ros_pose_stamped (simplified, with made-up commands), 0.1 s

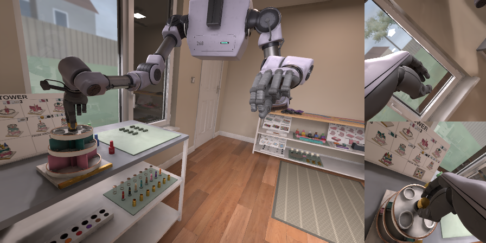R 543 -386 193, 0 0 -100, -47 -88 -1, 26, tips 14 26 124, 22 67 125, 5 67 125, -12 43 56, -28 40 51. L 505 258 335, 56 -10 -82, -73 42 -54, 15, tips 15 -32 124, 22 -62 125, 5 -62 125, -11 -40 66, -27 -38 60. Base. Camera 935 255 390, -88 -40 -24, -43 90 8
right_pose: {position: {x: 0.5434, y: -0.3864, z: 0.1935}, orientation: {x: -0.970, y: 0.243, z: -0.001, w: 0.003}}
right_gripper: {position: 0.0257}
right_thumb: {thumb_x: 0.0138, thumb_y: 0.0261, thumb_z: 0.1245}
right_index: {index_x: 0.0223, index_y: 0.0668, index_z: 0.1247}
right_middle: {middle_x: 0.0050, middle_y: 0.0666, middle_z: 0.1246}
right_ring: {ring_x: -0.0118, ring_y: 0.0431, ring_z: 0.0557}
right_little: {little_x: -0.0277, little_y: 0.0401, little_z: 0.0506}
left_pose: {position: {x: 0.5047, y: 0.2577, z: 0.3350}, orientation: {x: -0.501, y: 0.812, z: -0.197, w: 0.224}}
left_gripper: {position: 0.0152}
left_thumb: {thumb_x: 0.0146, thumb_y: -0.0319, thumb_z: 0.1239}
left_index: {index_x: 0.0218, index_y: -0.0621, index_z: 0.1251}
left_middle: {middle_x: 0.0050, middle_y: -0.0620, middle_z: 0.1250}
left_ring: {ring_x: -0.0113, ring_y: -0.0397, ring_z: 0.0660}
left_little: {little_x: -0.0271, little_y: -0.0377, little_z: 0.0596}
base: {forward: 0.0000, left: 0.0000, turn_left: 0.000}

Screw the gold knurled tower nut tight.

right_pose: {position: {x: 0.5433, y: -0.3866, z: 0.1935}, orientation: {x: -0.998, y: 0.060, z: -0.001, w: 0.002}}
right_gripper: {position: 0.0275}
right_thumb: {thumb_x: 0.0147, thumb_y: 0.0243, thumb_z: 0.1244}
right_index: {index_x: 0.0223, index_y: 0.0688, index_z: 0.1248}
right_middle: {middle_x: 0.0050, middle_y: 0.0680, middle_z: 0.1242}
right_ring: {ring_x: -0.0116, ring_y: 0.0425, ring_z: 0.0560}
right_little: {little_x: -0.0275, little_y: 0.0399, little_z: 0.0509}
left_pose: {position: {x: 0.5043, y: 0.2580, z: 0.3349}, orientation: {x: -0.501, y: 0.813, z: -0.197, w: 0.224}}
left_gripper: {position: 0.0155}
left_thumb: {thumb_x: 0.0148, thumb_y: -0.0318, thumb_z: 0.1231}
left_index: {index_x: 0.0214, index_y: -0.0621, index_z: 0.1251}
left_middle: {middle_x: 0.0050, middle_y: -0.0619, middle_z: 0.1248}
left_ring: {ring_x: -0.0115, ring_y: -0.0397, ring_z: 0.0661}
left_little: {little_x: -0.0273, little_y: -0.0377, little_z: 0.0597}
